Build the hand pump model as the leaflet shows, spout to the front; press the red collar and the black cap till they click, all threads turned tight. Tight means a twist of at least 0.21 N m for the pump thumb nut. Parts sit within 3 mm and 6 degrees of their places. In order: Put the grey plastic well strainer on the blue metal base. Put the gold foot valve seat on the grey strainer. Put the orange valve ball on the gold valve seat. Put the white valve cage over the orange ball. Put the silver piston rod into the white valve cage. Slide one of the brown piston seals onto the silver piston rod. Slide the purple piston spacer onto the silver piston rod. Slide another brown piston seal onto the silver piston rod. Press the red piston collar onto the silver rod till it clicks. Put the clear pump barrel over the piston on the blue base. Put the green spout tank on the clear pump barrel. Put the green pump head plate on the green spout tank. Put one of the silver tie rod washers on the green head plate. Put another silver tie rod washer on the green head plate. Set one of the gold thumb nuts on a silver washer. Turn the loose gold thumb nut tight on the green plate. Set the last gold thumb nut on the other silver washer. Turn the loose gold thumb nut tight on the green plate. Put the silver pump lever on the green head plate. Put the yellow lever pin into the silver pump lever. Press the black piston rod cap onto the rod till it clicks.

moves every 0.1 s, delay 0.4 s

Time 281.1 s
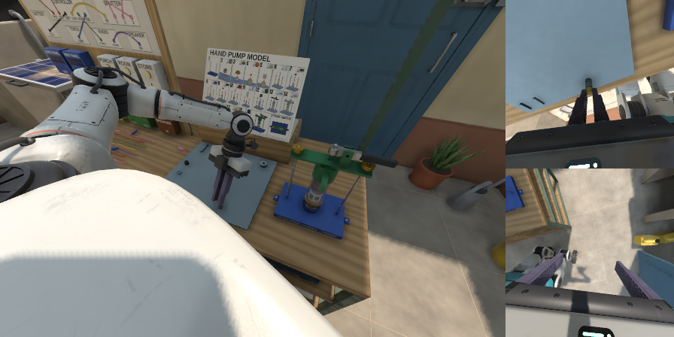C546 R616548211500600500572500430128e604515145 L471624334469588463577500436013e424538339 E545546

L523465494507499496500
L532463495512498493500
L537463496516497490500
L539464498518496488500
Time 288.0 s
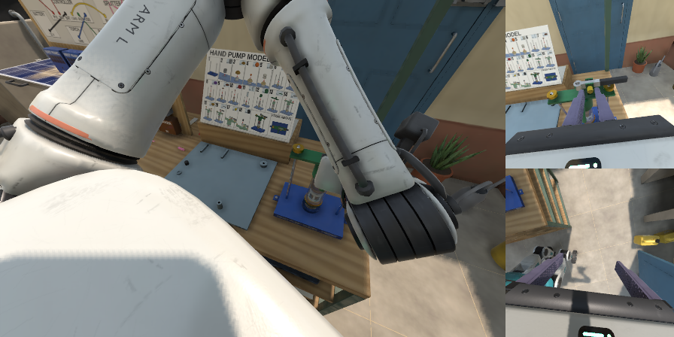C546 R616548211500600500572500430128e604515145 L553568324532549581593500463025e493492319 E545546

L465506540488500505500e432521520
L462514536488500505500e437527514
L459520532489500506500e443531510
L458524528489500506500e446534506
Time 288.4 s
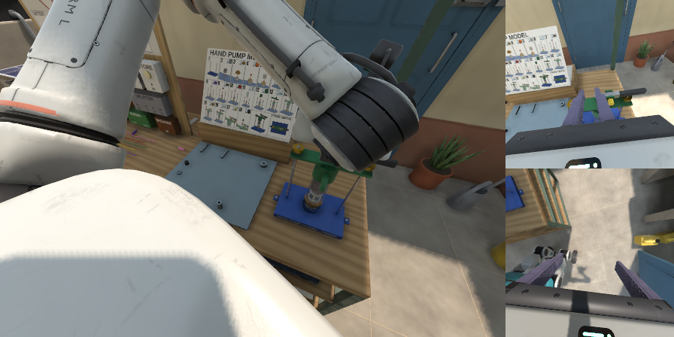C546 R616548211500600500572500430128e604515145 L542559337530559575593500462025e467489329 E545546

L457527524488500505505e450539502
L456529522488500505500e454544499
L455530520489500506500e459543495
L455530519489500506500e464536490
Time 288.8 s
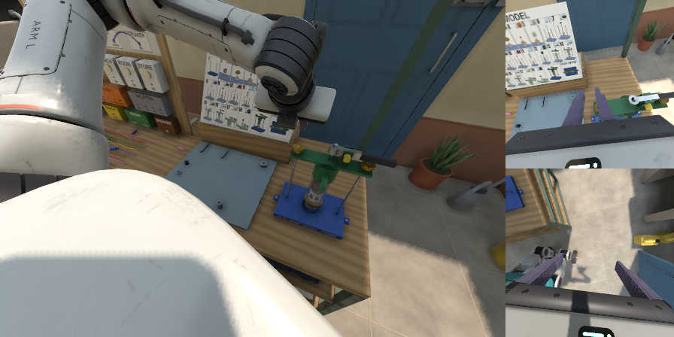C546 R616548211500600500572500430128e604515145 L526564353526574563592500461025e439501335 E545546

L455530518489500506500
L455528517489501506500
L453527517488501506500
L452526516488500506500
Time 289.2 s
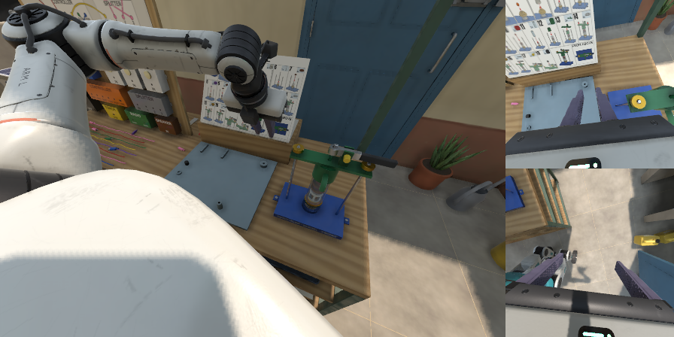C546 R616548211500600500572500430128e605515145 L507577363520585548592500461030e418519334 E545546

L452525516489500506500
L452525516489500506500
L451525515488500506500
L451525515488500506500
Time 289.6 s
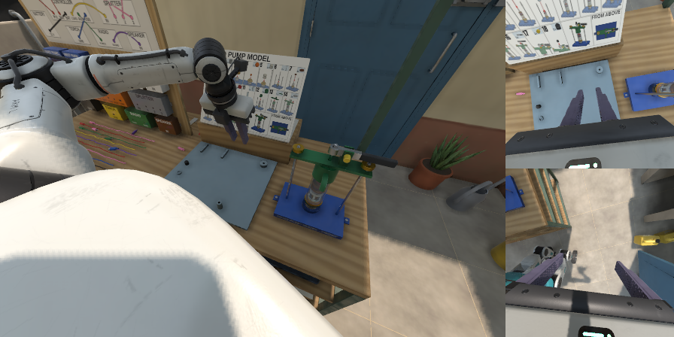C546 R616548211500600500572500430128e605515145 L487589370514594532591500459030e405532328 E545546

L452525515490500505500
L453525515492500504500
L453526515495501503500
L454527516498501502500
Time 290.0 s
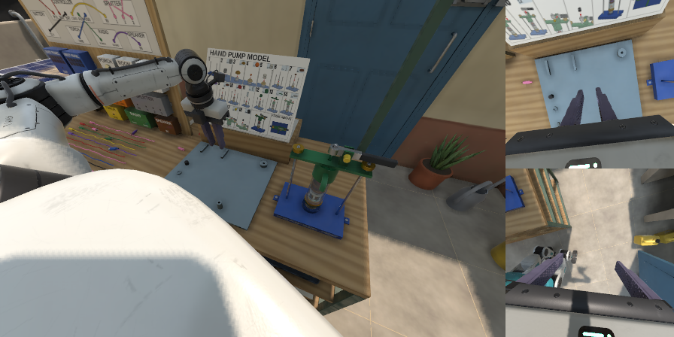C546 R616548211500600500572500430128e604515145 L468599376507598516591500459030e400538324 E545546

L457527515
L462526514
L473524510
L487522505
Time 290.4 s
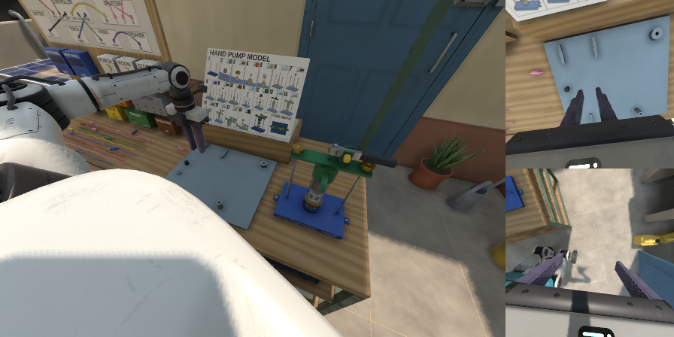C546 R616548211500600500572500430128e604515145 L445611383501600501591499458030e399539322 E545546

L497516502
L500510501
L501505500
L500503500
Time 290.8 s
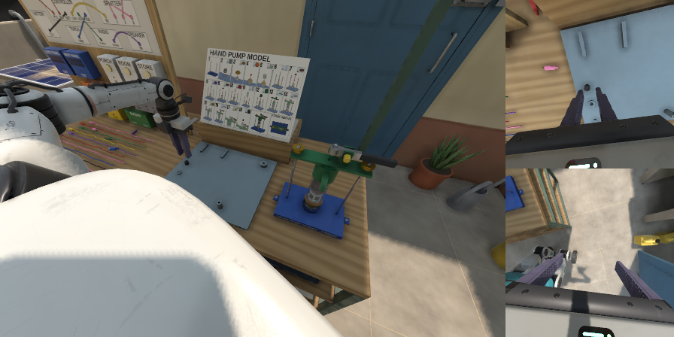C546 R616548211500600500572500430128e605515145 L429623388501600500591499458030e398540321 E545546

hold
hold
hold
L500507500
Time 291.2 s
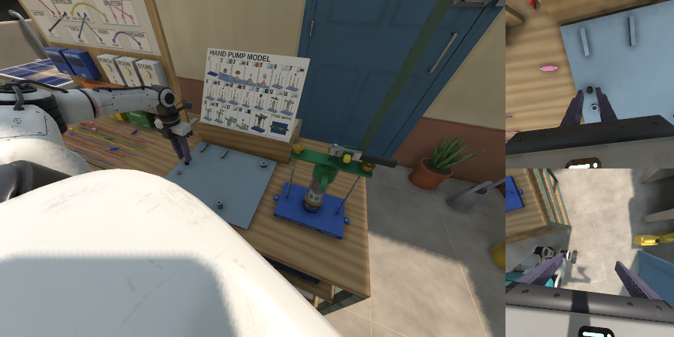C546 R616548211500600500572500430128e604515145 L428628389500600500591500458030e399540322 E545546

L500514500499499500500
L500514500
L500510500
hold
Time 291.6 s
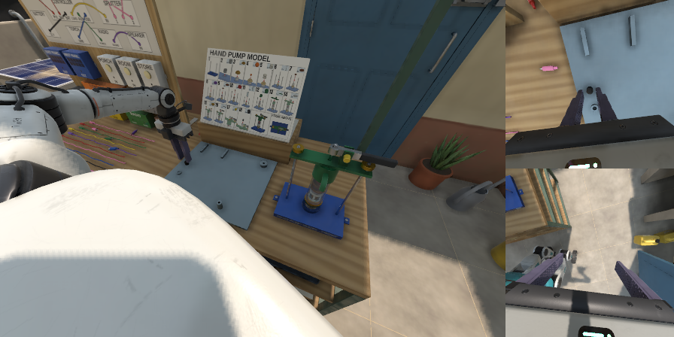C546 R616548211500600500572500430128e604515145 L428628389500600501591500458030e399540322 E545546

hold
hold
L500500500500500500470
hold
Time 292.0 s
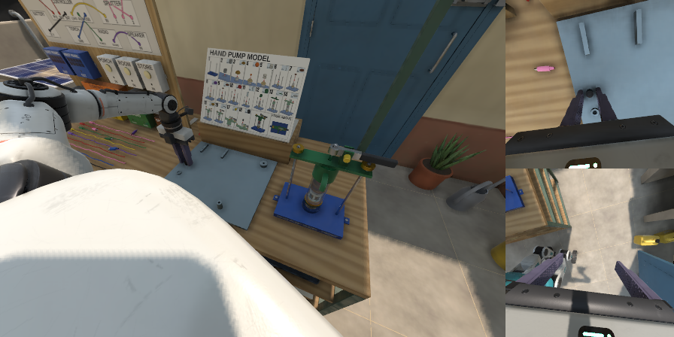C546 R616548211500600500572500430128e604515145 L428634389500600499591500459030e401539324 E545546

hold
hold
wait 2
L501496500
L502489499
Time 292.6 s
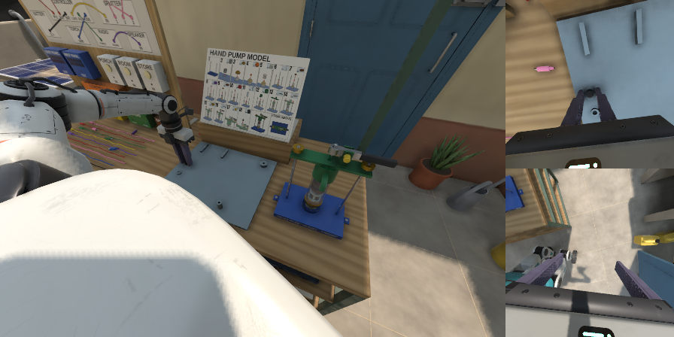C546 R616548211500600500572500430128e604515145 L428634389500600500591500459018e401539324 E545546

L510482495
L522477490
L533474486
L539472482
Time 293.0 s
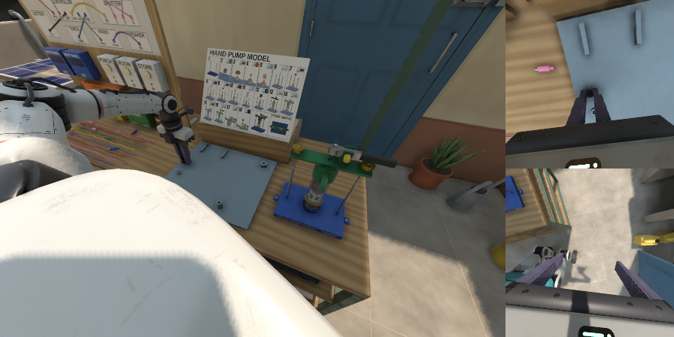C546 R616548211500600500572500430128e604515145 L428632389500600500591500459017e401539324 E545546

L541472481
L541472481
L542472480499499500500
L542472480
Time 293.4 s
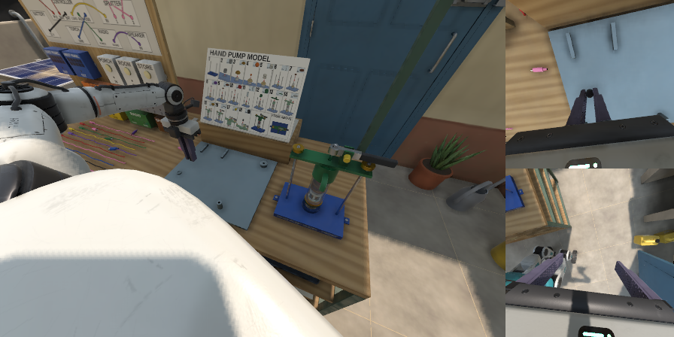C546 R616548211500600500572500430128e604515145 L439622384500600500591500459017e399539322 E545546

L543473481
L543473481
L542473481500499499500
L542472481
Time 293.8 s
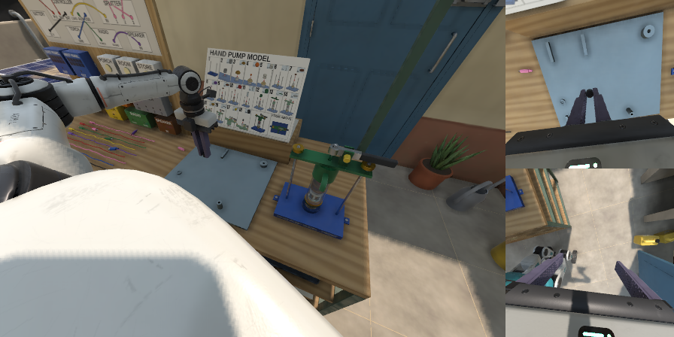C546 R616548211500600500572500430128e605515145 L457610376500600500591500460017e401537324 E545546

L542473481
L542473481499500500500
L543473481
L542473481499499500500
